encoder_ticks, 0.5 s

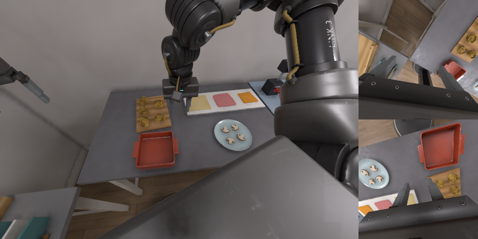R joints 127 28 -106 130 -70 27 -148, 400 -175 237, 0 0 -100, 33 94 0, 46. L joints 137 24 -131 88 -74 42 145, 551 277 323, 0 0 -100, 0 -100 0, 110. Torso joints 762. Base. Head -26 52. Camera 118 -33 571, 56 -27 -78, -44 -90 0
3497,2364,842,3527,1252,2351,360,46,3607,2321,562,3054,1203,2530,3697,110,762,0,0,2048,1751,2635

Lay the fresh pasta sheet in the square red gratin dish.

3490,2428,729,3459,1259,2305,450,46,3606,2319,561,3052,1203,2531,3696,110,762,0,0,2048,1751,2635
